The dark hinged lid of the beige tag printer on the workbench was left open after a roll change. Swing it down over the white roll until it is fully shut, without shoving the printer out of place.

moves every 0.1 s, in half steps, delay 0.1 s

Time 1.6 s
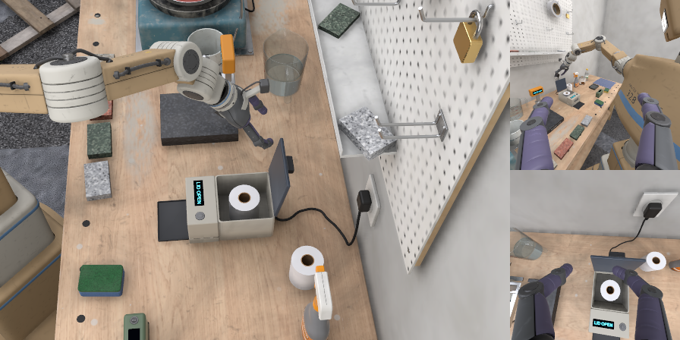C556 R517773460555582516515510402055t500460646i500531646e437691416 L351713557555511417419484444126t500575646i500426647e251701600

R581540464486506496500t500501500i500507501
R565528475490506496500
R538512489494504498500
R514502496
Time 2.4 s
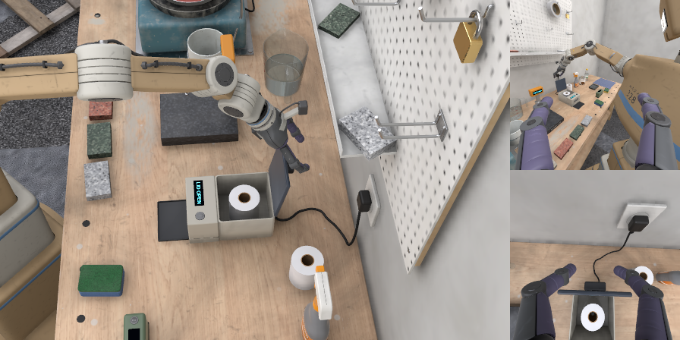C556 R534781453557582506510500400057t500463646i500537647e445700433 L351713557555511417419484444126t500575646i500426647e251701600

R498500500
R502514498
R506530496
R502538496
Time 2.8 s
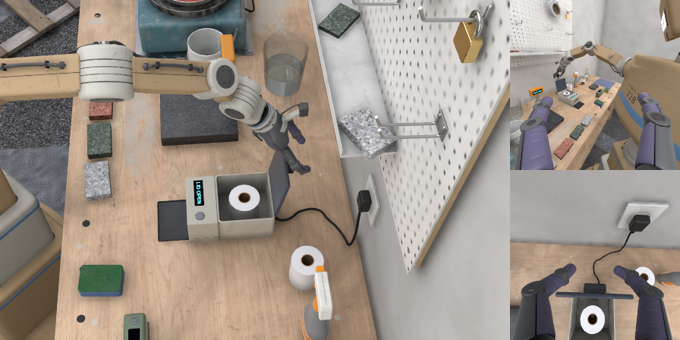C556 R536785453557582506510500400057t500463646i500537647e446703434 L351713557555511417419484444126t500575646i500426647e251701600

R492540494500502500500
R474530493
R456520493
R442510493
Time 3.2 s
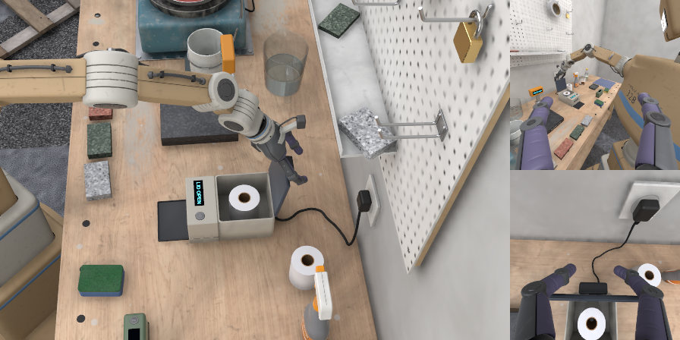C556 R532792452557582505509500400057t500463646i500537647e446705432 L352713557555511417419484444126t500575646i500426647e251701600

R434504493
R426502492
R422502492500500502500
R420510492500500506500e485496454
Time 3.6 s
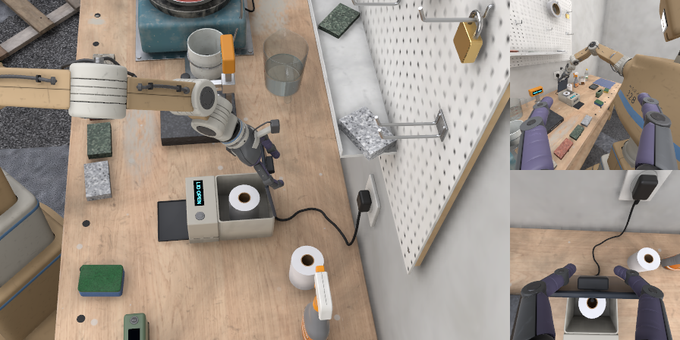C556 R518794451557582505509500400058t500463646i500537647e442700421 L351713557555511417419484444126t500575646i500426647e251701600

R418520492500500508500
R422534492498500508500
R432544493498500508500
R442554493500500508500
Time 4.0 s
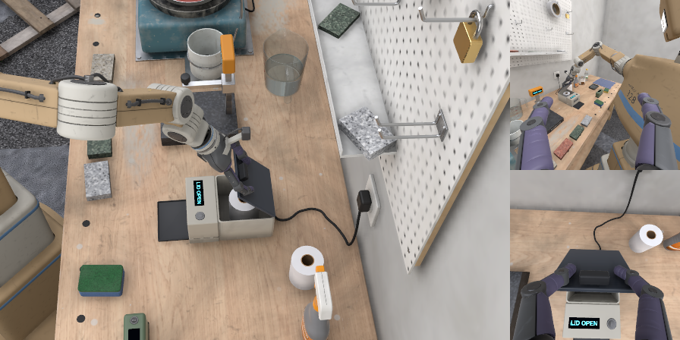C556 R502801449553585505509500400058t500463646i500537647e440702414 L351713557555511417419484444126t500575646i500426647e251701600

R452558495500500508500 L496498500
R466550497500500506500
R478540498500500504500
R488528498
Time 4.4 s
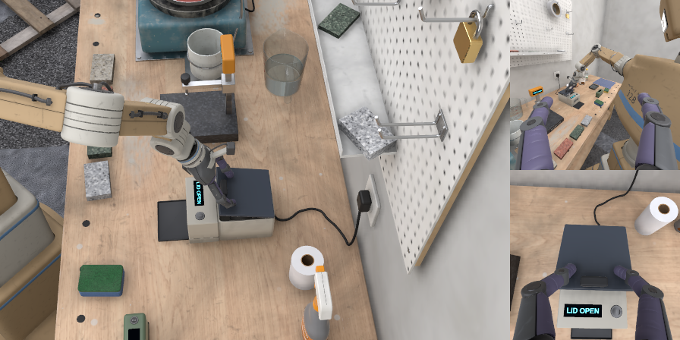C556 R495813449549587504509500400058t500463646i500537647e442707416 L351713557555511417419484444126t500575646i500426647e251701600

R492518500500500502500
R494514500
R494516500500500504500
R492522498
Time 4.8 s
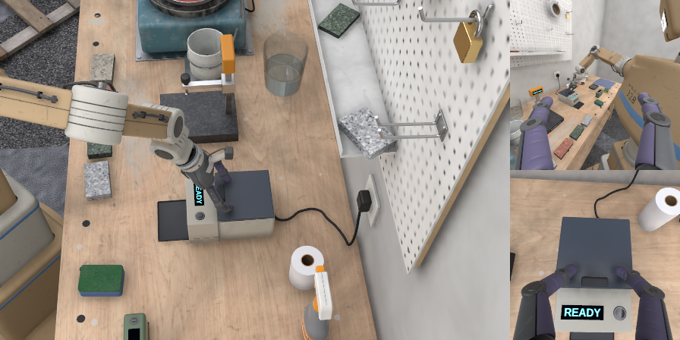C556 R495816449548587504509500400058t500464646i500538646e443709418 L351713557555511417419484444126t500575646i500426647e251701600

R492524496t500498500i500498500
Rt500497501
Rt500496501i500495501
Rt500495502
Rt500494502i500494501
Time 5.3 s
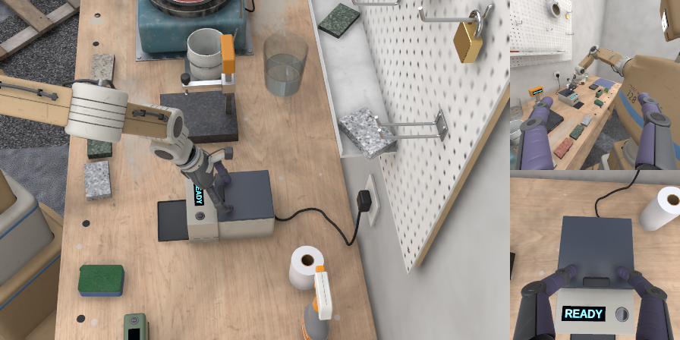C556 R495816449549587504509500400058t500465645i500540646e443709419 L351713558555511417419484444126t500575646i500426647e252701600

R492516492t500485501i500502501
R492496492500500504500t500470500i500516502
R488470492500500502500t500453496i500533500
R484432494500502496500t500465496i500541497
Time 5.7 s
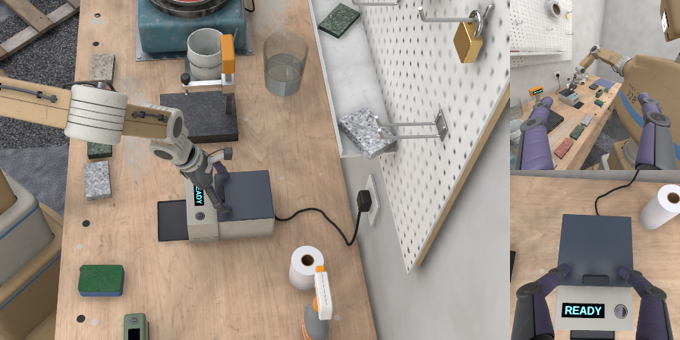C556 R494815449548588504509500400087t500444647i500548648e443709418 L351713558555511417419484444126t500575646i500426647e252702600

R474402495502502490500t500489500i500523497
R462394495500502486500t500501502i500505499
R458400493500504486500t500504502i500495501
R462420493500504488500t500503501
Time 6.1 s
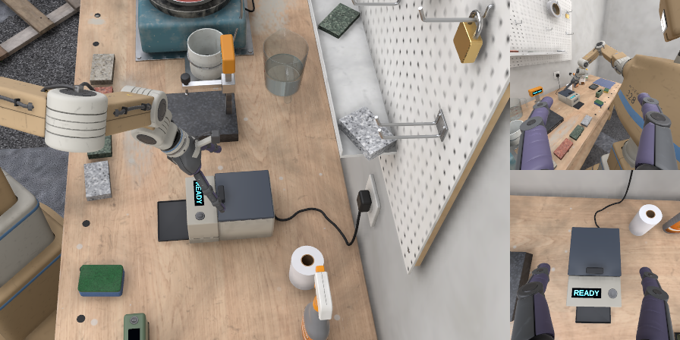C556 R489797449554584505508500400126t500423645i500577646e437700409 L351713557555511417419484444126t500575646i500426647e251701600

R470446493500502490500
R482472494
hold
hold
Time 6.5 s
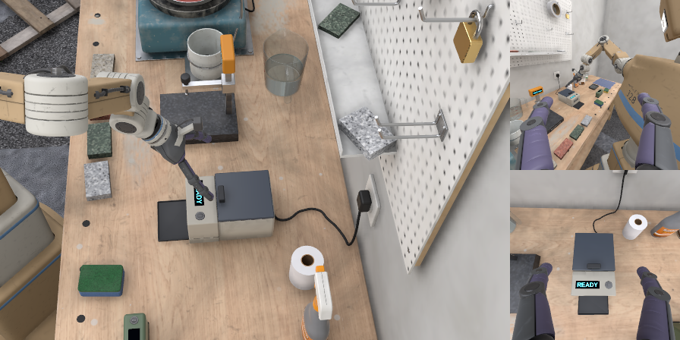C556 R484788448559581504507500400126t500426646i500574646e432690408 L351713557555511417419484444126t500575646i500426647e251701600

R498498498500502500500
hold
hold
hold
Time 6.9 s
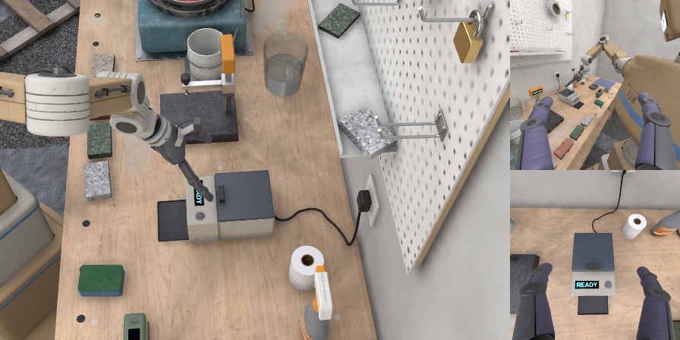C556 R484788448559581504506500400126t500426646i500574646e433690408 L351713557555511417419484444126t500575646i500426647e251701600

hold
R496494500
R494492500
hold
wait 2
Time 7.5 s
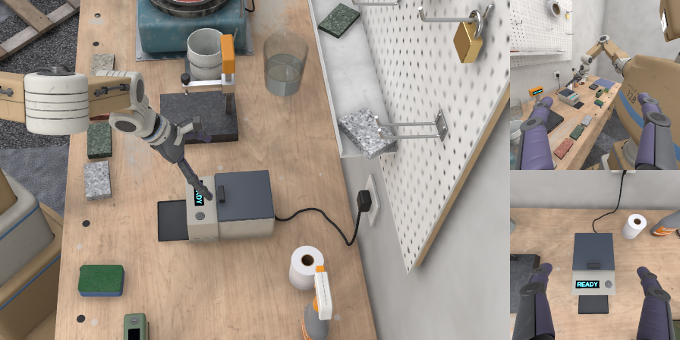C556 R484787448559581504506500400126t500426646i500574646e432689408 L351713557555511417419484444126t500575646i500426647e251701600

hold
hold
hold
hold
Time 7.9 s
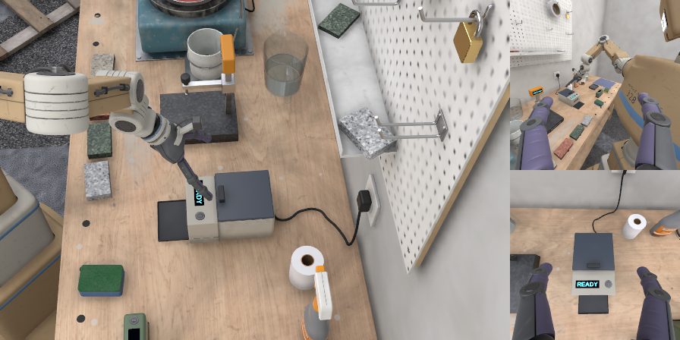C556 R484788448559581504506500400126t500426646i500574646e432689408 L351713557555511417419484444126t500575646i500426647e251701600

hold
hold
hold
hold
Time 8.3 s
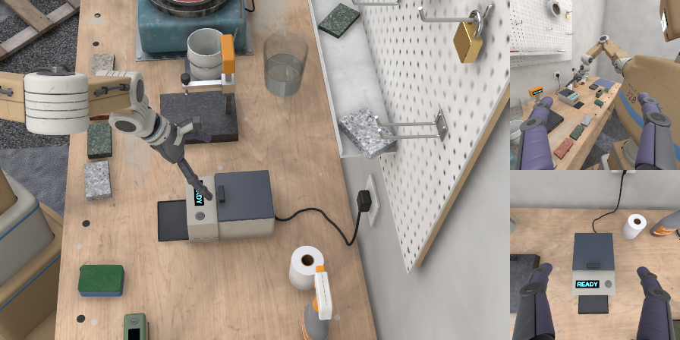C556 R484788448559581504506500400126t500426646i500574646e432689408 L351713557555511417419484444126t500575646i500426647e251701600

done
